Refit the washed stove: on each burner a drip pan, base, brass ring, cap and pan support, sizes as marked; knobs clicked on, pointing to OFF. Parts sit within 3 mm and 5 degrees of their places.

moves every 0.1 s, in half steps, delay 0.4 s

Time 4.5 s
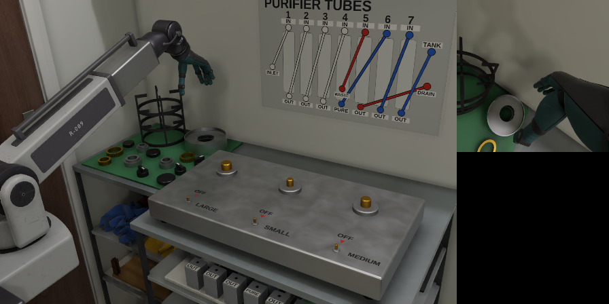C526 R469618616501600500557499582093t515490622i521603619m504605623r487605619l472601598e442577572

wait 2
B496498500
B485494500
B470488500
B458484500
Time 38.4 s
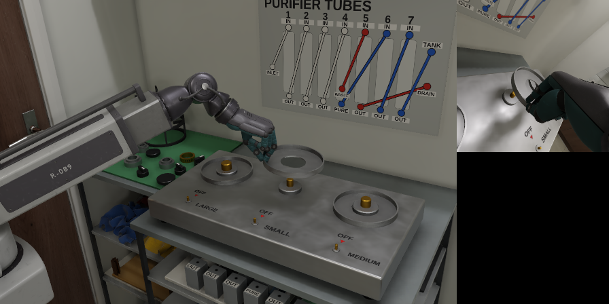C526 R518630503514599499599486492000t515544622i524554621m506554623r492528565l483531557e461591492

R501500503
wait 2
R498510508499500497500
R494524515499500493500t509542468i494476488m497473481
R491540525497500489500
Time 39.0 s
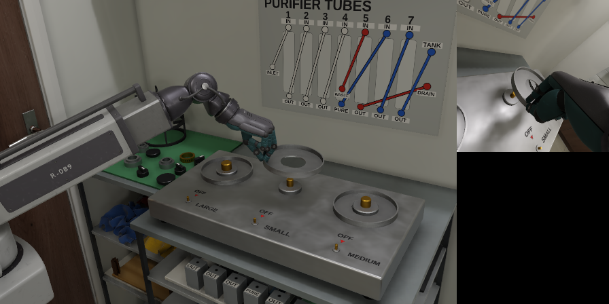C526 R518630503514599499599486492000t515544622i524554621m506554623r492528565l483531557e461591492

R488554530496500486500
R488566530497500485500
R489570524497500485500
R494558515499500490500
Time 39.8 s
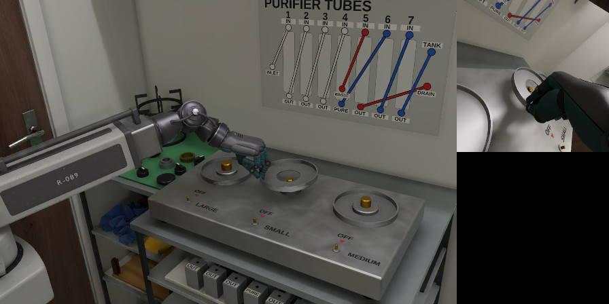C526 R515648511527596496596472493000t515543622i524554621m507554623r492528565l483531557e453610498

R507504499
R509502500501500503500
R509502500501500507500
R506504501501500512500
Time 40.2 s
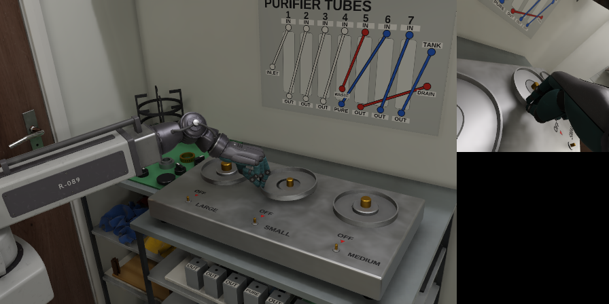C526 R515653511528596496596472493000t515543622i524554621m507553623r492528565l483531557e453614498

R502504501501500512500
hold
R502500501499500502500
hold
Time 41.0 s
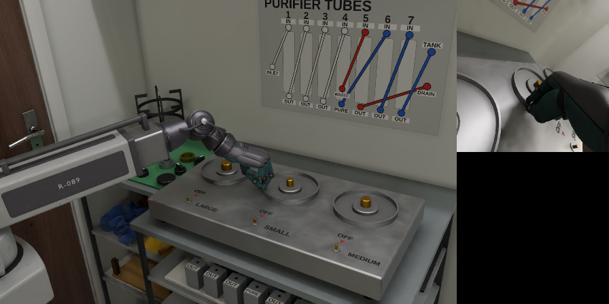C526 R516654510520598496598480493000t515543622i523554621m507553623r492528565l483531557e457612499

R499496502r499500500l500500501
R500482500t500500499m500501500r500500499l500500501
R498464504t500500499i499500500r500500499
R486454517501500503500t500498499i500502500m500502499
R470450534501502503500t500493500i500506501m500506499r500500503l500500503
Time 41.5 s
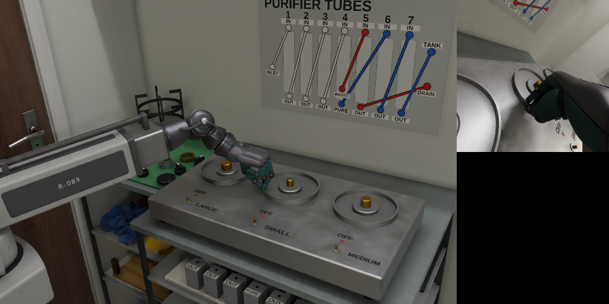C526 R516654511520598496598480493000t515541622i524556622m507555624r492528566l484531556e457612499

R451462553500502504500t500490500i500509501m500508499r500501505l500500505
R435478569502504505500t500489501i500510501m500510500r500501505l499501510
R428490577502504505500t500489500i500510500m500510500r500501503l499501506
R428498579501504507500t500489500i500511500m500510500r499501503
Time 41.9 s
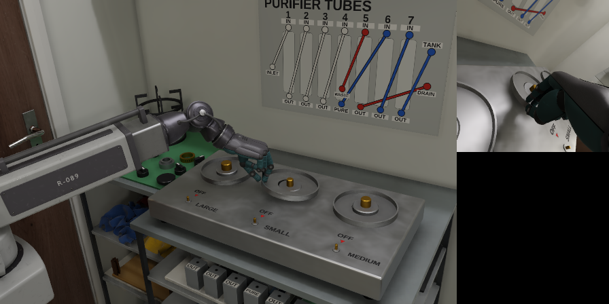C526 R514646513519598497598481492002t515540621i523558622m507557623r492528566l483531557e455604502

R428504579501504507500t500488500i500511500m500511500r499501503l500501502
R428506582501504507500t500488500i500511500m500511500l500501503
R429508580501502507500t500488500i500511500m500511500r500501503
R428510579502502508500t500488500i500511500m499511500r500501503
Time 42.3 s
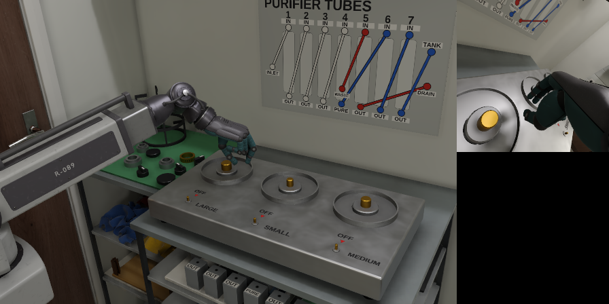C526 R500641528516599497598484489028t515527622i524571623m507569623r492529572l482531565e444601515

R429512577502504508500t500489500i500511499m499511500r500501503l500500502
R428514577501504507500i500506499m500507500l501500503
R430516578502504505500i500502500
R430516578503504506500i500499500
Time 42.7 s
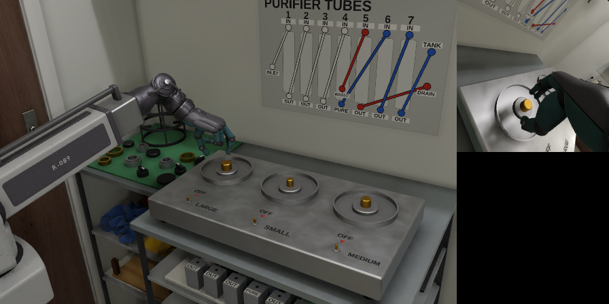C526 R484642545511599497598488487056t515513622i524585623m507583623r491531576l482532567e433600529

R428518577502502508500l500500501
R428522577502502508500
R431526576501504507500
R435532574502504505500
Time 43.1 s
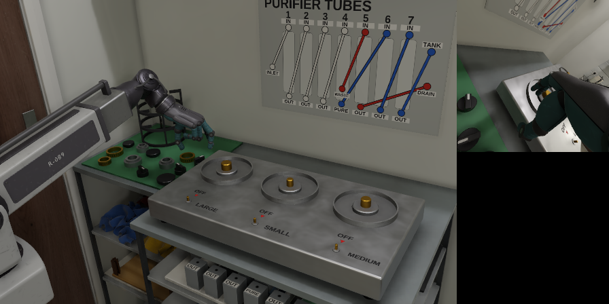C526 R468645562507600498598492483073t515504622i524593622m506592623r491531578l482532570e422602544

R443540563502502505500
R455546549502502505500
R476542528
R492532511
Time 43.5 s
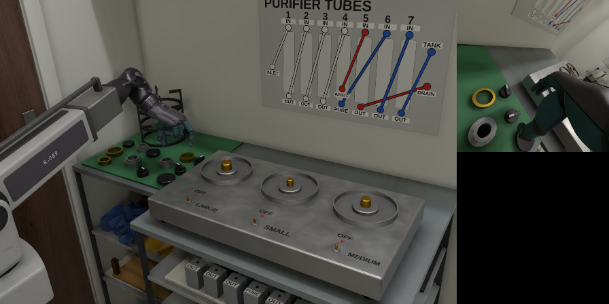C526 R452650578503600499598497481073t515504622i524591622m507592623r491531579l482532570e411605560

R500516500
hold
hold
hold
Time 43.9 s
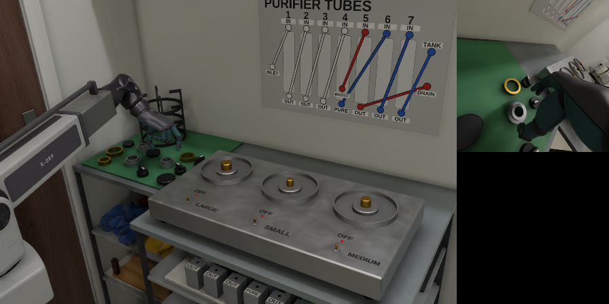C526 R443660587501600500598499479073t515504622i524591622m507592623r491531579l482532570e407612566

hold
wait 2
R503502499
hold
R503500499
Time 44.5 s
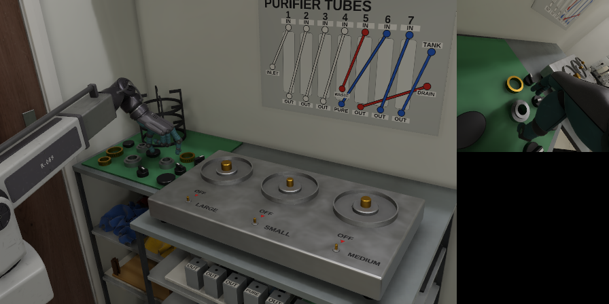C526 R443661587500600500598500479073t515504622i524591622m507592623r491531579l482532570e407612566

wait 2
R504512502t500501500i500494501m500498500
R505526503t500505500i500490501m500495500
R504540502t500508500i500488500m500492500
R504544502t500510500i500489500m500490500
R502538501t500509500i500495500m500489500
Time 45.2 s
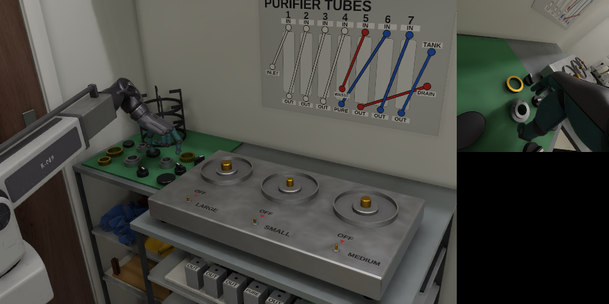C526 R443661587500600500598500480072t515504622i524591622m507592623r491531579l482532570e407613566

R502524501t500507500i500497500m500495500
R503512499t500497500i500497500m500495500
R503504499t500498500m500498500
Rt501507499i500494500m500494499r500499496l501500498
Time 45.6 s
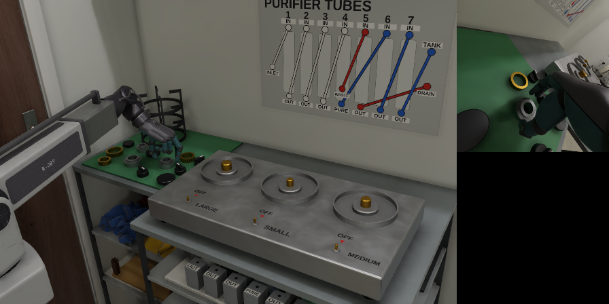C526 R444670587500600500598500480052t515513622i524577623m507582623r491531579l482532570e407620566

Rt501516498i499491499m499492498l501499496
Rt501517497i499491499m499491498r500499496l502499496
Rt501520496i499487498m500487497r500499496l502499496
R503496499i499487498m500487497r500499496l502500496
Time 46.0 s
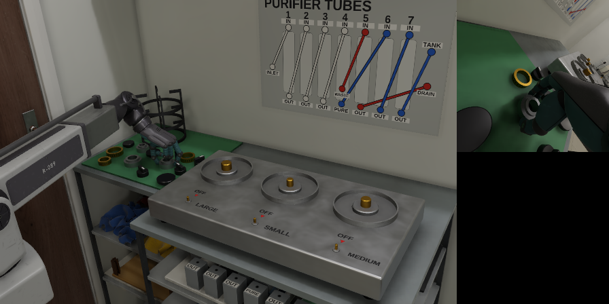C526 R444672587500600500598500480048t515512622i524575623m506577623r491531578l482532570e407622566

R503482499t501520496i499487498r500499496l501499496
R508464498r500499496l501499496
R524442490r500499496l500499496
R543426480
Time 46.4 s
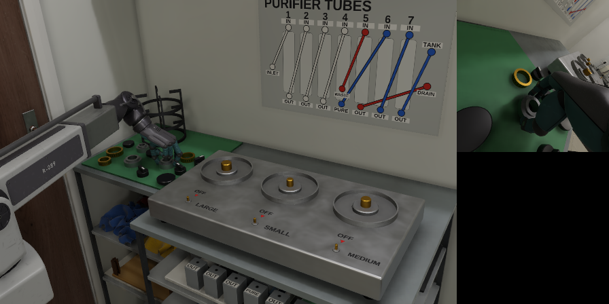C526 R444672587500600500598500480044t515515622i524573623m506575623r492530574l483531565e407621566

R562430470502498501500i498489498m500489497r500499496
R578442461
R587454456500498500500t501519496i498490498m500490497r500500496l500501499
R593462455
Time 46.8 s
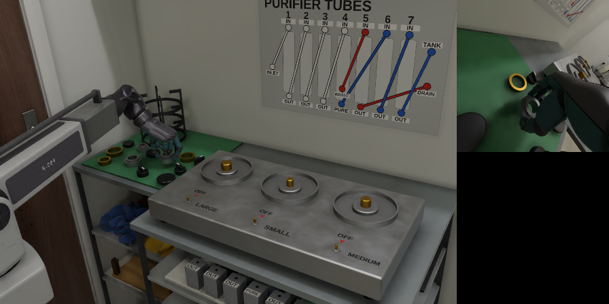C526 R447662586500600500598500480044t515514622i524572623m506574623r492529570l484530559e411612564

R596470452498498499500r500500497l500501499
R596474450t501521495i499489498m500489497r500500497
R594480449500498500500
R594484449501496498500
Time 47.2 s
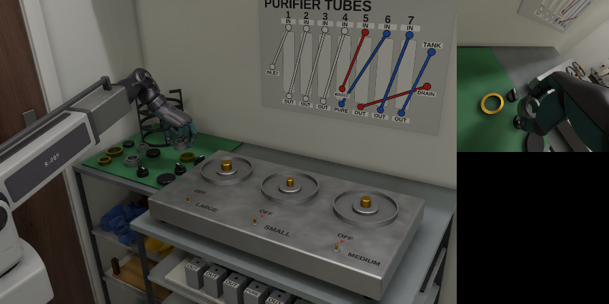C526 R466649576500600500598500481044t515514622i524572623m506574623r492528566l483530557e426603556

R593486446
R592486443
R593486441500498500500
R591488440
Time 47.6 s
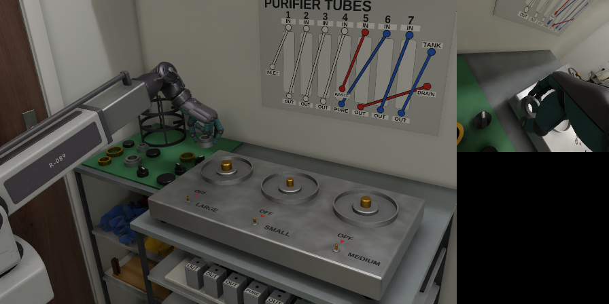C526 R484645566499600500598501483044t515514622i524572623m506574623r492528565l483531556e444599547

R588488439501498498500
R586488438499498497500
R585488435498498499500
R585488432500498500500
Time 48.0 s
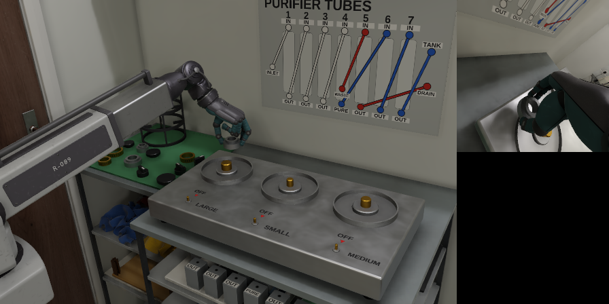C526 R504642554499600500599501484044t515514622i524572623m506574623r492528565l483531556e461596536

R582488428501498498500
R580488428501498498500
R579488427498498499500
R577488426498498499500
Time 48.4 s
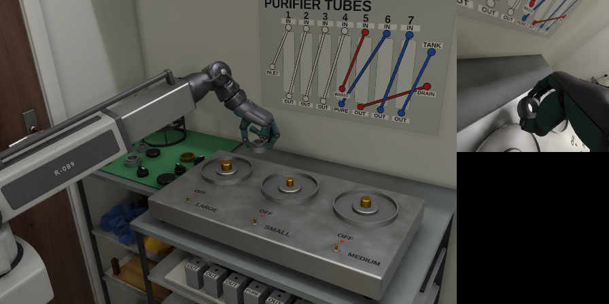C526 R523640540499600500599501486044t515514622i524572623m506574623r492528565l483531556e477594524

R573488424501498498500
R572488421501498498500
R572490421
R572492421498498499500
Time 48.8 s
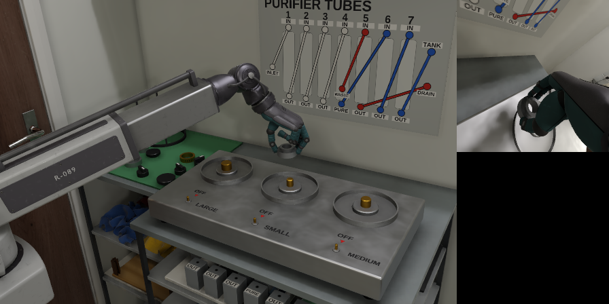C526 R540637524499600500599501488044t515514622i524572623m506574623r492528565l483531556e492591511

R571496420498496499500
R569498419
R568502416
R564510419500498500500
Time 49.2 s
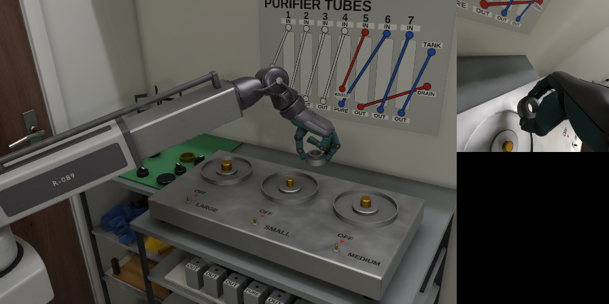C526 R556635506500600501599500489044t515514622i524572623m506574623r492528565l483531556e507590496

R555524432
R541534449
R522536476
R507530492
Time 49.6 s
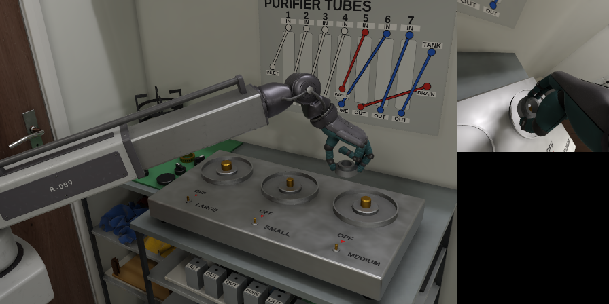C526 R573636486499600500600501492044t515514622i524572623m506574623r492528565l483531556e521590480

R499518502
hold
hold
hold
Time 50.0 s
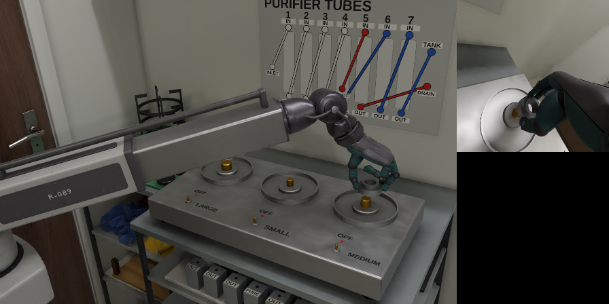C526 R579642479499600500600501492044t515514622i524572623m506574623r492528565l483531556e526596474

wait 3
R498498504
hold
R498498504
hold
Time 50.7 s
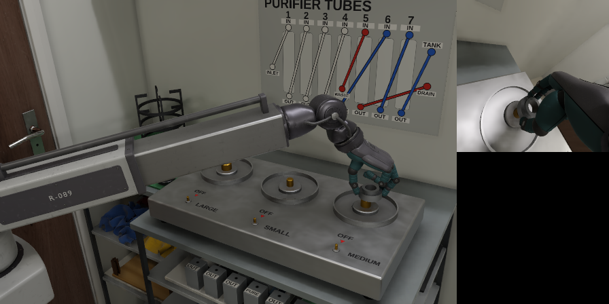C526 R579644479500600500600500492044t515514622i524572623m506574623r492528565l483531556e526597474

hold
R497504505
R493510510
R493510510
R494508506
